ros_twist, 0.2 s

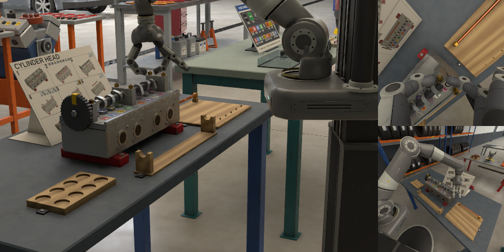R 534 -405 193, -5 -1 -100, -96 -26 5, 22, tips 0 -24 158, 30 123 158, 0 22 160, -30 125 157. Base. Camera 327 1646 614, 3 -96 -29, -100 -3 -1

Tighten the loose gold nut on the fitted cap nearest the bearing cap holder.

twist: {linear: {x: -0.001, y: 0.004, z: 0.001}, angular: {x: 0.00, y: 0.00, z: 0.07}}
gripper: {position: 0.023}
thumb: {thumb_x: 0.000, thumb_y: 0.000, thumb_z: 0.000}
index: {index_x: 0.000, index_y: 0.000, index_z: 0.000}
middle: {middle_x: 0.000, middle_y: 0.000, middle_z: 0.000}
ring: {ring_x: 0.000, ring_y: 0.000, ring_z: 0.000}
cmd_vel: {linear: {x: 0.000, y: 0.000}, angular: {z: 0.00}}
